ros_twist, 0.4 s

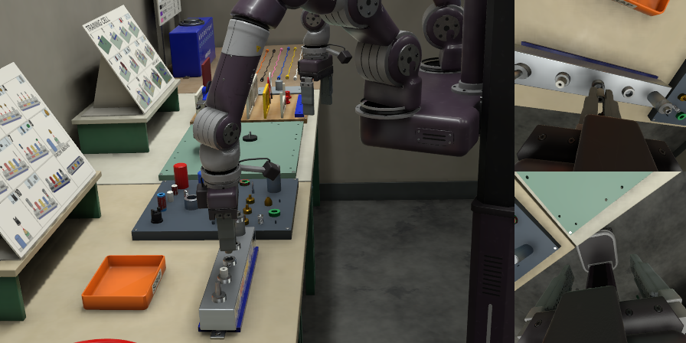R 351 -81 155, 0 0 -100, 0 -100 0, 94. L 231 546 75, 5 -10 -99, 49 -86 12, 12. Base. Camera -443 1526 648, 49 -80 -35, -86 -50 -6

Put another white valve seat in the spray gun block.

right_twist: {linear: {x: 0.000, y: 0.001, z: 0.000}, angular: {x: 0.00, y: 0.00, z: 0.00}}
right_gripper: {position: 0.094}
left_twist: {linear: {x: -0.002, y: 0.000, z: -0.032}, angular: {x: -0.01, y: -0.02, z: 0.00}}
left_gripper: {position: 0.000}
cmd_vel: {linear: {x: 0.000, y: 0.000}, angular: {z: 0.000}}
